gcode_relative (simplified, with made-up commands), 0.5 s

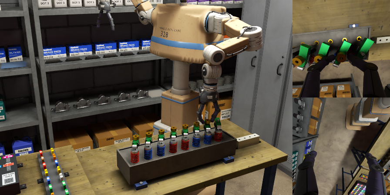R 312 -355 1333, 0 0 -100, 0 100 0, 126, tips 0 -74 146, 0 74 147. L 363 447 994, 0 0 -100, -92 39 0, 31, tips 0 24 146, 0 -23 147. Base. Camera 1452 1135 1582, -66 -66 -35, -71 71 0

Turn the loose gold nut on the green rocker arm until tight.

T2 G91 G1 X-0.2 Y-0.1 Z-0.5 A0.1 B0.1 C55.1 S30.5
